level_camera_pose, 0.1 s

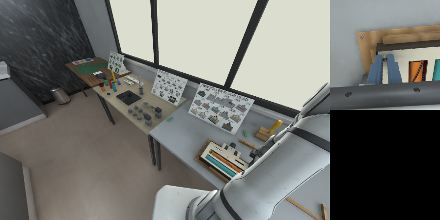R 506 669 268, 0 100 0, -67 0 -74, 8. Base. Camera 735, 0 66 75, 100 0 0
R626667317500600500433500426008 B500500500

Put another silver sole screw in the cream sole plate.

R626668317500600500433500426005
